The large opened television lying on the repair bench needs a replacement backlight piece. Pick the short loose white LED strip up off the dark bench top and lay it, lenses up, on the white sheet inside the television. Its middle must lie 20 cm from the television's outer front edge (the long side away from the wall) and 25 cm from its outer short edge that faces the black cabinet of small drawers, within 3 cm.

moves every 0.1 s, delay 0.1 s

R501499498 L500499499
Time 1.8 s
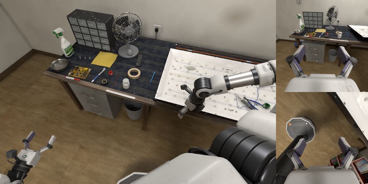C554 R568667335500600500589500545096e629566316 L387665303517507598599502483096e367583257

R501501498e498499502 L500501499
R501506499e498505502 L500507499e501508501
R501513499e498513502 L500515499e501516501
R500521499e494513507 L499522499e501523501
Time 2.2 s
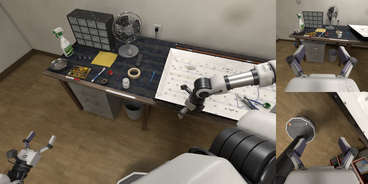C554 R569667335500600500589500545096e629566316 L387665304517507598599502483096e367583257

R500527499e489511512 L499527499e502528502
R500528498e489512512 L500528499e502529502
R500525498e493517507 L500526498e502527502
R501521498e498520502 L500522498e501524501
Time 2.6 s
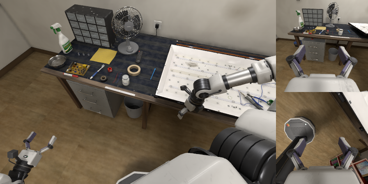C554 R569669335500600500589500545096e627562319 L387666303517507598599502483096e368584257

R501519498e499520500 L500520498e500521501
R501519499e499519501 L500520499e501521501
R500520499e497519503 L500521499e501522501
R500521499e498520502 L500522499e501523501
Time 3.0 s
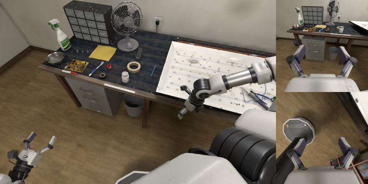C554 R569669335500600500589500545096e627562319 L387666304517507598599502483096e368584258

R500518498e504526496 L500519499e499520500
R501511498e510529490 L500512499e498513499
R501504498e506516493
hold
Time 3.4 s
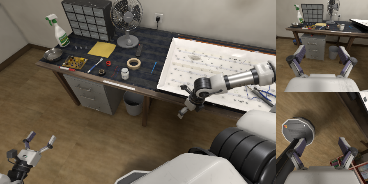C554 R568667335500600500589500545096e629565317 L387665303517507598599502483096e368583257

hold
hold
hold
R496497504502499501500
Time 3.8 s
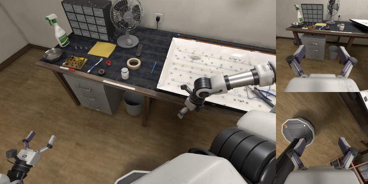C554 R569667335500600500589500545096e629566316 L387664304517507598599502483096e367583257

R490494510504497503494
R478490522506494506500
R468487531507491508488
R459486535507489508500
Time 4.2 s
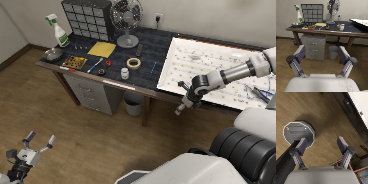C554 R562665342494600505586502550087e622558323 L387664304517507598599502483096e367583257

R456488535506489508495
R455489533505490508500
R455490532505490508494
R455490531505490508500
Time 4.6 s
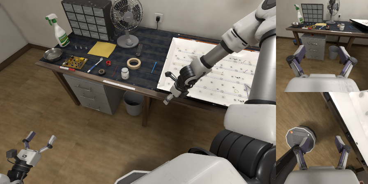C554 R545660356484598511578506563075e593539337 L388665303517507598599502483096e368583257

R454491531505490507494
R454491531505491507500
R454492531505491506495
R457493528504492506500
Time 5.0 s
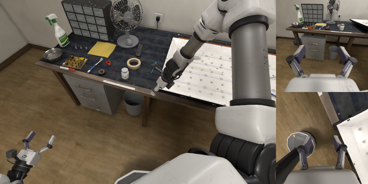C554 R526657368474596514568508573063e566532342 L388664303517507598599502483096e368583257

R459493526504493506494
R458493527505492506500
R456494528505492505494
R453496530505492505500
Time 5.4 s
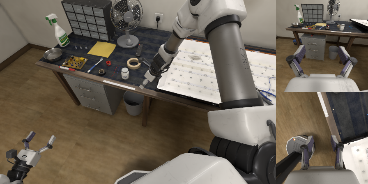C554 R509656379467593515559508580051e547533343 L388664303517507598599502483096e368583257

R452499530505492506495
R453502530505491506500
R453506530505491505494
R456513528505491505500
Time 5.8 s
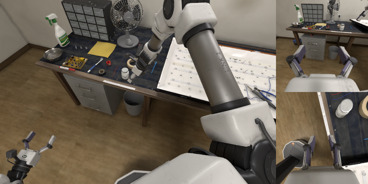C554 R489656390460590516549506587039e532539343 L388665303517507598599502483096e368583257

R458521527505491505500
R463530524505492504500
R469538521505493503500
R476539516505494503500
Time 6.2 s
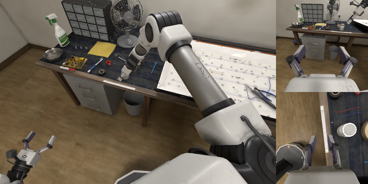C554 R473666400454587515537504593036e520556344 L388665303517507598599502483096e368583257

R483535512504495503500
R490526507504497502500
R496517504503498501500
R499508502
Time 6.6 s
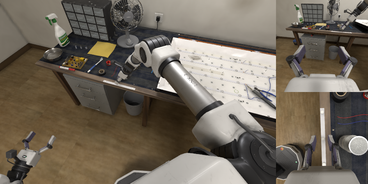C554 R466680404451586515531501595036e516576345 L388664303517507598599502483096e368583256

R501502500501500501500
R502499500
hold
hold
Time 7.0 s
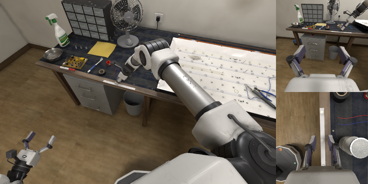C554 R465681405450585516530500595036e516579345 L388664303517507598599502483096e368583257

hold
hold
R502499498
R503498498
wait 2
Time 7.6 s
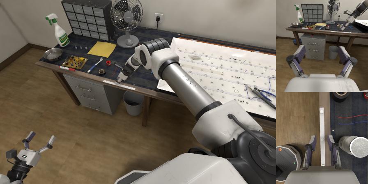C554 R466681405450585516530500595036e517579345 L388665303517507598599502483096e368583257

R501499498
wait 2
R500501499
R499503499
R498504499
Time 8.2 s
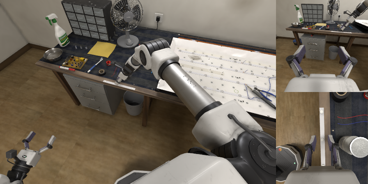C554 R466681405450585516530500595036e516579345 L388664303517507598599502483096e368583257

R498504498
R498505498
R498504499 L501499499
R499504499
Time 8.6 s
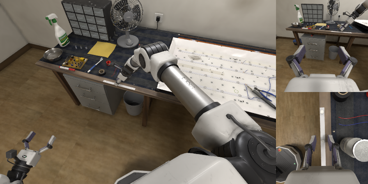C554 R464683405450585516530500595036e516582344 L388664303517507598599502483096e368583257

R499504499500501500500
R500505498
R501505498
R501504499
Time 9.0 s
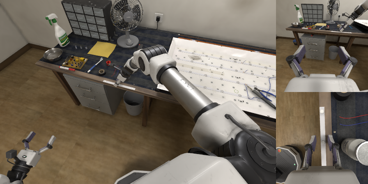C554 R464686405451585516531500595036e515584344 L388665303517507598599502483096e368583257

R501504499
R502504498
R502504498
R501504499
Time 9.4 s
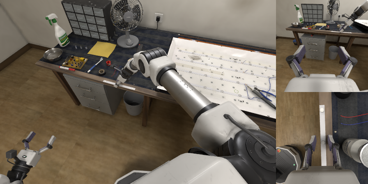C554 R464688405451585516531500595036e515587344 L388665303517507598599502483096e368583257

R501504499
R501505498
R502499498
hold
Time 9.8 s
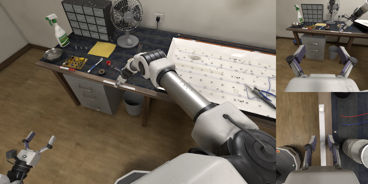C554 R463689406451585517531499595036e515589344 L388664303517507598599502483096e368583257

hold
R501499498
hold
hold
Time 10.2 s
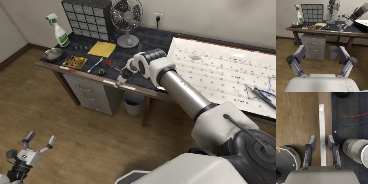C554 R464689405451585516531500595036e516588343 L388665303517507598599502483096e368583257

R501500498500499500494
R502500498500499501477
R502501497
R501501497
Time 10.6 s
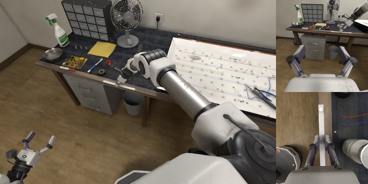C554 R464689405450585516531500595016e516589344 L388664303517507598599502483096e368583257

hold
R501500497499500500497
R501496497499500500497
R501489497500500500497
R501476499
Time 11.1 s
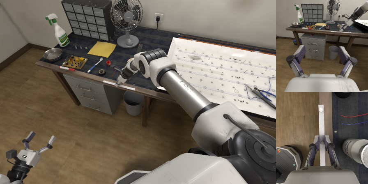C554 R464688405450585516531500595016e516588343 L388665303517507598599502483096e368583256

R501467499500500500500
R502468498
R502475498
R501486499
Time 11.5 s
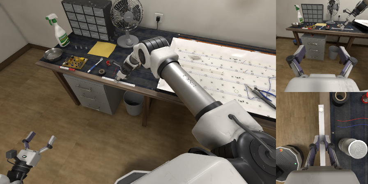C554 R464677405450585516531500595016e515577344 L388664303517507598599502483096e368583257

hold
hold
hold
hold
R509495498
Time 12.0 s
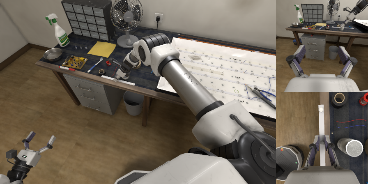C554 R464675405450585516531500595016e515574344 L388665303517507598599502483096e368583257

R518491499
R534483500
R547478500
R555474500
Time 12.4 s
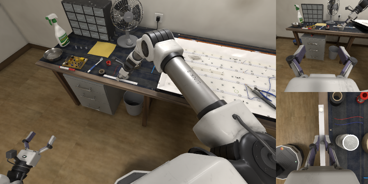C554 R470672405450585516531500595016e520568346 L388665303517507598599501483096e368583256

R556475499
R557477500
R557481500
R558484500
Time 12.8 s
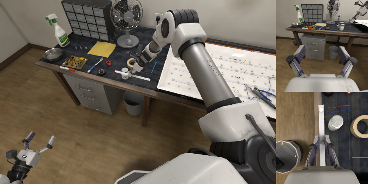C554 R492662406450585516531500595016e536555349 L388664303517507598599502483096e368583257

R559487500
R560490500
R560494500
R561497500
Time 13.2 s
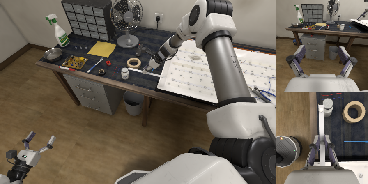C554 R515657406449585516531500595016e556549349 L388664303517507598599502483096e368583257

R561500500
R561502501500501499500
R561503500
R561502500
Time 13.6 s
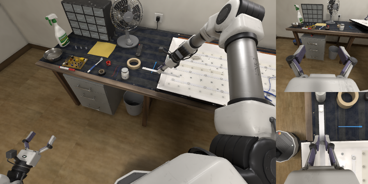C554 R539656407449585516531500595016e576550347 L388664303517507598599502483096e368583257

R560502501
R560505501
R560508500
R559512500
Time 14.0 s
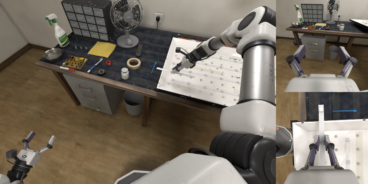C554 R563658408449585516531500595016e592555343 L387664303517507598599502483096e367583257

R559515500
R556520500
R553523500
R544524500
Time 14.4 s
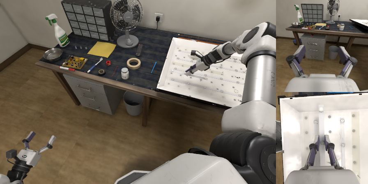C554 R586664408449585516531501595016e600566341 L387664303517507598599502483096e367583257

R533520500
R522515499
R513509499
R506504499
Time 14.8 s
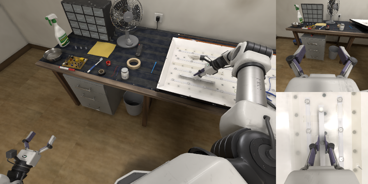C554 R600673409450585516531501595016e599581342 L387664303517507598599502483096e367583256

hold
hold
hold
hold
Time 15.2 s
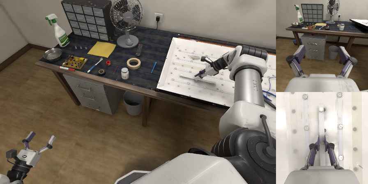C554 R602674409450585516531500595016e599583342 L387664303517507598599502483096e367583257

R499498498
R498497498
hold
R498498498
hold
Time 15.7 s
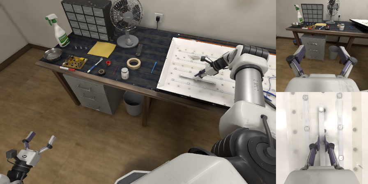C554 R602674409450585516531500595016e599583342 L387664303517507598599502483096e367583257

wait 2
R500499498
R499501498
R499502498
R499503499
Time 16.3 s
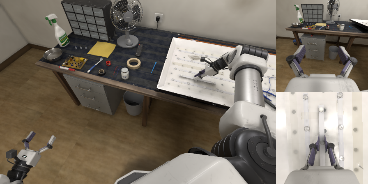C554 R601675409450585516531500595016e599583342 L387664303517507598599502483096e367583257

R500503499
R499503498
R499503498
R499503498
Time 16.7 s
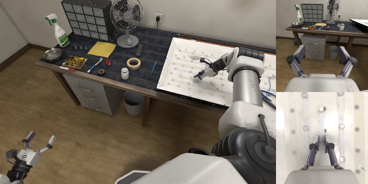C554 R601677409450585516531500595016e598585342 L387664303517507598599502483096e367583257

R499498498
hold
hold
hold
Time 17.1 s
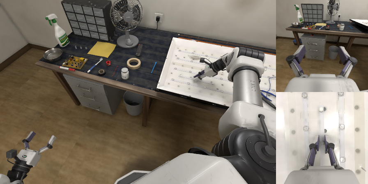C554 R601676409450585516531500595016e598585342 L387664303517507598599502483096e367583257

hold
hold
R500498499500500500518
hold
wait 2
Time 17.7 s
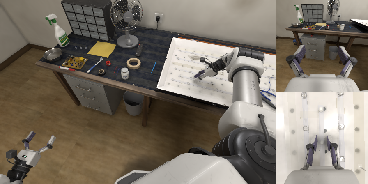C554 R602676409450585516531500595034e598586342 L387664303517507598599502483096e367583257

R499497498
R499493498
R500486498500500499508
R502477497
